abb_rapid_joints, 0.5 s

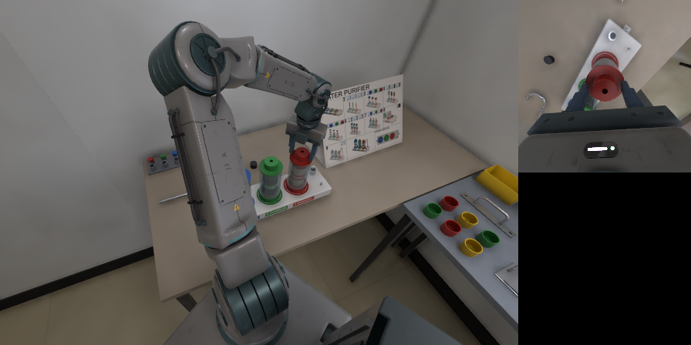R joints 24 38 -65 110 41 59 155, 206 -440 1061, 0 -1 -100, -99 -14 0, 60. Torso joints 601. Base. Head -52 49. Camera -29 88 1609, 40 -52 -75, -79 -61 0
MoveAbsJ [23.6,38.1,-64.9,110.1,41.1,58.7,155.0], vmax, fine, tool0;
g_MoveTo 60.3;
Set_torso [600.6];
Set_base [0.0,0.0,0.0];
Set_head [-52.1,49.0];

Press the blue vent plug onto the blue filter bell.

MoveAbsJ [18.2,33.7,-68.1,105.6,35.0,65.4,156.1], vmax, fine, tool0;
g_MoveTo 32.2;
Set_head [-52.0,49.0];
